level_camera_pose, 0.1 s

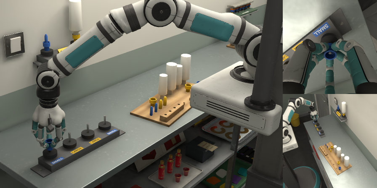R -286 774 1242, -4 100 6, -77 -7 64, 21, tips 0 -17 146, 18 -5 146, 11 16 146, -11 16 146, -17 -6 146. Base. Camera 865, 2 42 91, 100 -4 0
R428694561496600506423493564021t500500500i500500500m500500500r500500500l500500500 B500500500

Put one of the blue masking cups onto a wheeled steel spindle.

R428695560495600506423493564006t500520488i476512483m484475480r514474481l527513480
